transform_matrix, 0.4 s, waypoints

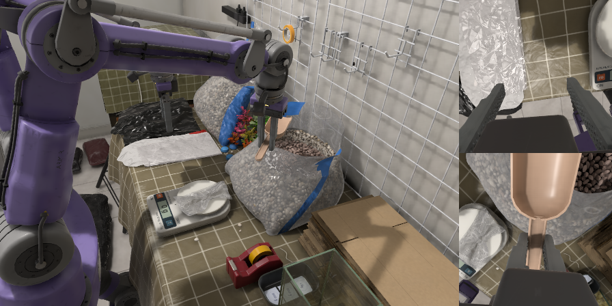R 492 -68 225, 6 6 -100, 60 -80 -1, 18. L 318 231 189, 0 1 -100, -16 -99 -1, 80. Camera 73 -692 704, 37 74 -56, 89 -45 0
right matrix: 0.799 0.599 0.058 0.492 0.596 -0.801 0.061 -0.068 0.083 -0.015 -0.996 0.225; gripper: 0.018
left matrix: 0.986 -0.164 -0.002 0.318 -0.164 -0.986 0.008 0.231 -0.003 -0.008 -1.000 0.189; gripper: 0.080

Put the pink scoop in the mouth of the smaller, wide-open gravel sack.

right matrix: 0.569 0.819 0.077 0.632 0.811 -0.574 0.114 -0.017 0.137 -0.003 -0.991 0.214; gripper: 0.012
left matrix: 0.986 -0.164 -0.002 0.318 -0.164 -0.986 0.008 0.231 -0.004 -0.007 -1.000 0.189
